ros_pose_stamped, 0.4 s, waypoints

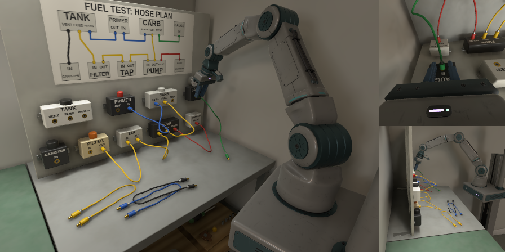R 652 -295 239, 35 -6 -93, 17 99 0, 28. Camera 2 610 509, 57 -73 -37, -78 -63 4
pose: {position: {x: 0.6521, y: -0.2953, z: 0.2394}, orientation: {x: 0.085, y: 0.980, z: -0.017, w: 0.182}}
gripper: {position: 0.0281}

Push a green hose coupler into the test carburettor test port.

pose: {position: {x: 0.5790, y: -0.2666, z: 0.3029}, orientation: {x: -0.072, y: 0.994, z: 0.004, w: 0.079}}
